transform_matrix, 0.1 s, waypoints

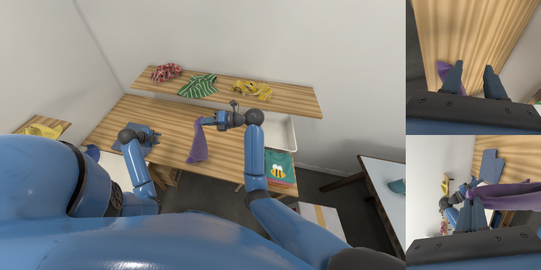R 505 117 1227, 6 90 -43, 34 -42 -84, 5. L 473 389 1033, 55 -15 -82, 83 4 55, 40. Base. Camera 100 18 1716, 56 14 -82, 24 -97 0
right matrix: 0.938 0.341 0.059 0.505 0.096 -0.421 0.902 0.117 0.333 -0.840 -0.428 1.227; gripper: 0.005
left matrix: 0.047 0.834 0.551 0.473 0.988 0.043 -0.149 0.389 -0.148 0.551 -0.821 1.033; gripper: 0.040
base: 0.000 0.000 0.000

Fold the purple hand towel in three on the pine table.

right matrix: 0.966 0.247 0.072 0.505 0.054 -0.468 0.882 0.089 0.252 -0.848 -0.466 1.172
left matrix: 0.049 0.858 0.512 0.473 0.985 0.045 -0.169 0.388 -0.168 0.512 -0.842 1.023; gripper: 0.037
